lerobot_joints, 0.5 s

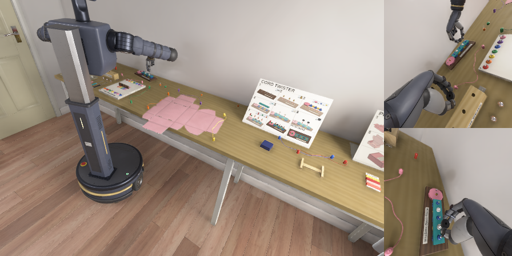R joints 67 42 -84 92 56 -47 28, 603 -140 87, 0 1 -100, 86 50 0, 18, tips 15 29 124, 24 63 126, 6 62 126, -10 42 60, -22 40 54. L joints 69 57 -82 110 69 -47 10, 520 170 133, 1 0 -100, -70 71 -1, 19, tips 15 -30 125, 24 -63 125, 6 -64 126, -9 -41 62, -21 -39 57. Torso joints 732. Base. Camera -1022 -819 723, 80 12 -59, 20 -98 8
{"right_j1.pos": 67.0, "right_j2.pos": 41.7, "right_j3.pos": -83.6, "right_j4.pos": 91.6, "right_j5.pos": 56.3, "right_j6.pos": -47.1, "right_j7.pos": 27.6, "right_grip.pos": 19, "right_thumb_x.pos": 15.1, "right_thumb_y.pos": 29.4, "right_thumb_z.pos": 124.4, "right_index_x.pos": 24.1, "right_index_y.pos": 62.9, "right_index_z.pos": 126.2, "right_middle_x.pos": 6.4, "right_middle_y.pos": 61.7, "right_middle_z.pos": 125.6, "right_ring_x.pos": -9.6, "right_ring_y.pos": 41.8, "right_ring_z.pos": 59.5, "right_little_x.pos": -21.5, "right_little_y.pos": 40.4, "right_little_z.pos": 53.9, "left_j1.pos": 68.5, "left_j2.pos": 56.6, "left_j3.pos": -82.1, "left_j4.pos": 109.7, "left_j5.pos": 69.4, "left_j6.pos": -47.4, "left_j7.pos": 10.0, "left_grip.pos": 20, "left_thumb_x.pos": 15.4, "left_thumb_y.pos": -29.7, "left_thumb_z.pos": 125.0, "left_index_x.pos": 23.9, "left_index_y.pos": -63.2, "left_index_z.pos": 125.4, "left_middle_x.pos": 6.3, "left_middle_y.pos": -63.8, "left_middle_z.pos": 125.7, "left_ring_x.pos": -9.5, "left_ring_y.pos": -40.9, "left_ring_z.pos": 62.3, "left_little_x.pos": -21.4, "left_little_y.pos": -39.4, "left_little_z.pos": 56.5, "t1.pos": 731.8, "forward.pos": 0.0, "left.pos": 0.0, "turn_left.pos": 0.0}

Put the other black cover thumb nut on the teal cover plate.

{"right_j1.pos": 65.5, "right_j2.pos": 40.7, "right_j3.pos": -84.1, "right_j4.pos": 89.9, "right_j5.pos": 54.9, "right_j6.pos": -46.0, "right_j7.pos": 27.5, "right_grip.pos": 3, "right_thumb_x.pos": 15.8, "right_thumb_y.pos": 34.7, "right_thumb_z.pos": 123.3, "right_index_x.pos": 23.5, "right_index_y.pos": 59.7, "right_index_z.pos": 125.4, "right_middle_x.pos": 6.3, "right_middle_y.pos": 58.7, "right_middle_z.pos": 124.6, "right_ring_x.pos": -9.8, "right_ring_y.pos": 41.0, "right_ring_z.pos": 60.0, "right_little_x.pos": -21.5, "right_little_y.pos": 40.4, "right_little_z.pos": 54.9, "left_j1.pos": 68.5, "left_j2.pos": 56.7, "left_j3.pos": -82.1, "left_j4.pos": 109.7, "left_j5.pos": 69.4, "left_j6.pos": -47.4, "left_j7.pos": 9.9, "left_grip.pos": 4, "left_thumb_x.pos": 15.1, "left_thumb_y.pos": -33.1, "left_thumb_z.pos": 123.5, "left_index_x.pos": 23.5, "left_index_y.pos": -61.6, "left_index_z.pos": 124.4, "left_middle_x.pos": 6.3, "left_middle_y.pos": -62.3, "left_middle_z.pos": 125.2, "left_ring_x.pos": -9.5, "left_ring_y.pos": -41.0, "left_ring_z.pos": 62.2, "left_little_x.pos": -21.3, "left_little_y.pos": -39.4, "left_little_z.pos": 56.4, "t1.pos": 731.8, "forward.pos": 0.0, "left.pos": 0.0, "turn_left.pos": 0.0}
